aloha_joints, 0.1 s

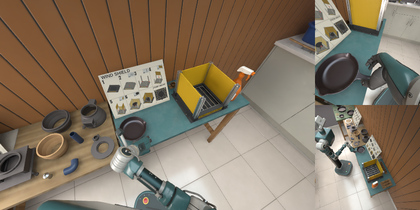R joints 7 -4 -66 94 -37 -95 128, 376 152 876, 37 34 -87, 56 -83 -8, 41, tips 15 20 125, 21 80 126, 4 72 126, -10 38 59, -21 38 55. Torso joints 846. Base. Camera 125 12 1559, 60 10 -79, 17 -99 0
[0.118, -0.061, -1.156, 1.642, -0.653, -1.665, 2.238, 0.43, 0.015, 0.020, 0.125, 0.021, 0.080, 0.126, 0.004, 0.072, 0.126, -0.010, 0.038, 0.059, -0.021, 0.038, 0.055, 0.846, 0.000, 0.000, 0.000]

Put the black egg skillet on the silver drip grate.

[0.144, -0.059, -1.172, 1.615, -0.617, -1.663, 2.274, 0.43, 0.015, 0.020, 0.125, 0.021, 0.080, 0.126, 0.004, 0.073, 0.125, -0.010, 0.038, 0.059, -0.021, 0.038, 0.055, 0.846, 0.000, 0.000, 0.000]
